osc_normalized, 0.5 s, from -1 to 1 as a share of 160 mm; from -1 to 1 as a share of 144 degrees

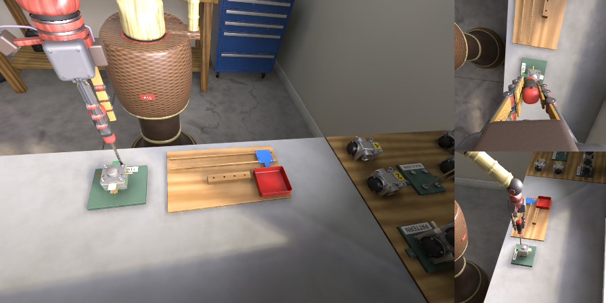R 587 -13 253, 3 2 -100, 97 25 3, 31. Camera 952 172 601, -61 17 -77, 12 98 13

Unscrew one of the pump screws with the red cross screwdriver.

[-0.001, 0.008, 0.042, 0.002, 0.001, -0.078, 0.67]
